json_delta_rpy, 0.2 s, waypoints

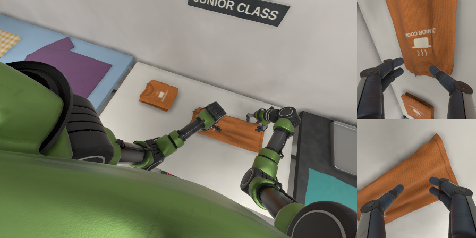R 570 -267 99, 3 0 -100, -38 -92 -1, 51, tips 0 -35 146, 12 34 147, -12 34 147. L 487 1 101, 51 1 -86, -83 24 -50, 51, tips 0 35 145, 12 -34 147, -12 -34 147. Base. Camera 89 21 930, 38 16 -91, 38 -93 0

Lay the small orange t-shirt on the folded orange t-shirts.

{"right": {"position": {"x": 12.0, "y": 23.0, "z": -3.3}, "rotation": {"roll": 0.4, "pitch": 0.8, "yaw": 7.0}, "thumb": {"thumb_x": 0.0, "thumb_y": 0.4, "thumb_z": 0.1}, "index": {"index_x": 0.0, "index_y": 0.4, "index_z": 0.0}, "middle": {"middle_x": 0.0, "middle_y": 0.3, "middle_z": 0.0}}, "left": {"position": {"x": -0.2, "y": -24.9, "z": -0.9}, "rotation": {"roll": -8.5, "pitch": 2.2, "yaw": 14.9}, "thumb": {"thumb_x": 0.0, "thumb_y": -0.1, "thumb_z": 0.0}, "index": {"index_x": 0.0, "index_y": -0.3, "index_z": 0.0}, "middle": {"middle_x": 0.0, "middle_y": -0.4, "middle_z": 0.0}}, "base": {"forward": 0.0, "left": 0.1, "turn_left": 0.0}}
